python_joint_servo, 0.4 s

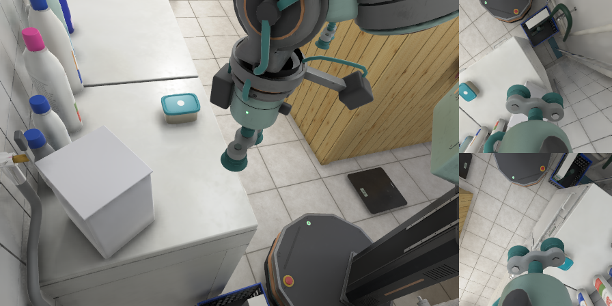R joints 142 1 60 99 53 -47 10, 458 4 362, 0 0 -100, 0 100 0, 40. L joints 149 -7 -52 98 -53 -54 0, 476 431 414, 0 0 -100, 1 100 0, 40. Torso joints 768. Camera 427 666 698, 16 -60 -78, -88 -44 15
right.servo_j([2.473, 0.024, 1.044, 1.729, 0.917, -0.817, 0.168])
right.gripper.move(0.040)
left.servo_j([2.602, -0.120, -0.914, 1.715, -0.926, -0.945, -0.007])
left.gripper.move(0.040)
torso.move(0.768)

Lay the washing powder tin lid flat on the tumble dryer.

right.servo_j([2.474, 0.025, 1.045, 1.732, 0.918, -0.816, 0.169])
left.servo_j([2.443, 0.004, -0.830, 1.489, -0.898, -0.921, -0.023])
